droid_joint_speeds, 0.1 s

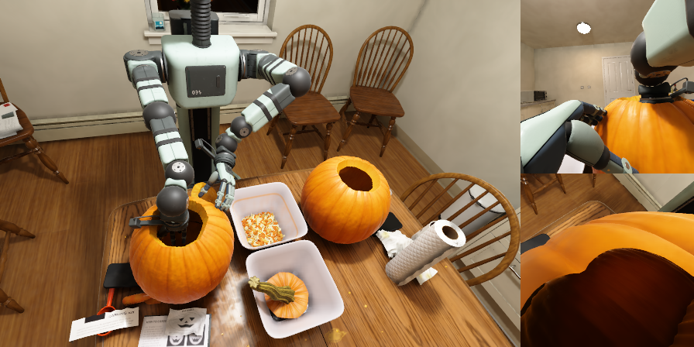R joints 96 -7 3 15 27 -84 172, 675 -197 131, 55 -13 -82, -81 14 -57, 21, tips 39 71 68, 18 83 105, 3 126 89, -10 84 102. L joints 110 10 56 103 15 63 6, 600 -81 226, 56 -65 -51, -82 -35 -45, 81, tips 13 10 103, 18 -89 104, 3 -89 105, -11 -90 102. Torso joints 673. Camera 1037 -162 843, -60 30 -74, 31 94 13

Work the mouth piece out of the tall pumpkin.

[0.02, -0.01, 0.03, 0.04, 0.10, 0.02, -0.08, 0.69, 0.000, 0.000, 0.000, 0.000, 0.000, 0.000, -0.005, 0.015, -0.024, 0.000, 0.000, 0.000, 0.00, 0.00, 0.00, 0.01, 0.00, 0.01, 0.00, 0.00, 0.000, 0.000, 0.000, 0.000, 0.000, 0.000, 0.010, 0.000, 0.005, 0.000, 0.000, 0.000, 0.000]
